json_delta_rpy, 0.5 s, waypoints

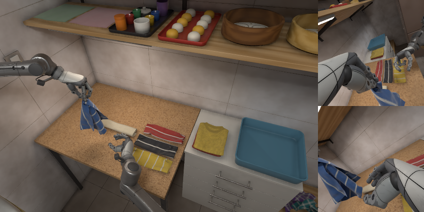R 559 63 1001, 11 96 -27, 99 -12 0, 29, tips 15 28 134, 26 73 136, 7 73 135, -11 43 71. L 619 226 1195, 1 -11 -99, -50 86 -10, 0, tips 18 -47 134, 28 -54 136, 6 -59 133, -11 -47 60. Base. Camera 136 -431 1806, 64 33 -69, 41 -91 -5

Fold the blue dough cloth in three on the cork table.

{"right": {"position": {"x": -0.1, "y": 0.1, "z": 0.0}, "grip": 0.29, "thumb": {"thumb_x": -0.4, "thumb_y": -0.8, "thumb_z": 0.1}, "index": {"index_x": 0.4, "index_y": 0.0, "index_z": 0.3}, "middle": {"middle_x": 0.0, "middle_y": -0.1, "middle_z": 0.0}, "ring": {"ring_x": 0.3, "ring_y": 0.2, "ring_z": -0.4}}, "left": {"position": {"x": 0.0, "y": -0.1, "z": 0.1}, "thumb": {"thumb_x": 2.0, "thumb_y": -16.7, "thumb_z": -6.6}, "index": {"index_x": -4.9, "index_y": 11.0, "index_z": -4.7}, "middle": {"middle_x": 0.4, "middle_y": 4.0, "middle_z": -1.9}, "ring": {"ring_x": 0.0, "ring_y": -0.1, "ring_z": 0.0}}, "base": {"forward": -0.1, "left": 0.0, "turn_left": 0.0}}
